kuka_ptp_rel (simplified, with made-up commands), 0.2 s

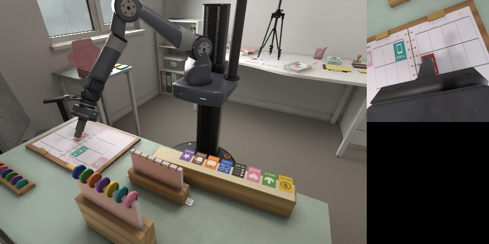R joints 36 66 76 75 22 76, 604 -300 811, 61 0 -79, 0 -100 0, 0. Torso joints 541. Base. Camera 977 420 1293, -74 -41 -53, -48 88 -1

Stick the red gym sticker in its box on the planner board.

PTP_REL {A1 -0.70, A2 1.05, A3 -2.12, A4 -2.34, A5 -0.12, A6 3.11}
GRIP(0.2)
